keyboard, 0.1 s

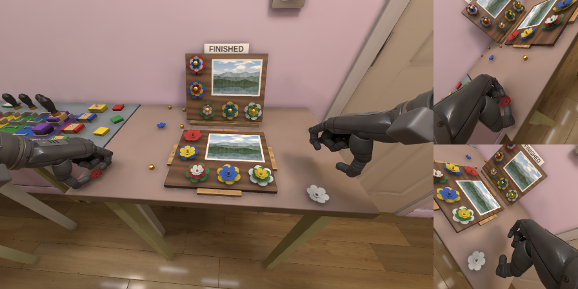R 233 256 223, 0 100 0, -32 0 95, 27, tips 16 18 107, 16 76 108, 6 43 75, -10 40 66, -22 39 59. L -306 320 234, 2 100 3, -51 4 -86, 12, tips 17 -27 106, 17 -66 108, 6 -43 74, -10 -40 66, -22 -39 60. Base. Head 3 26. Camera 1170, -1 68 73, 100 1 0

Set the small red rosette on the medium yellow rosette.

L> x1 thumb 0 -1 0 index 0 1 0 middle 0 0 -1
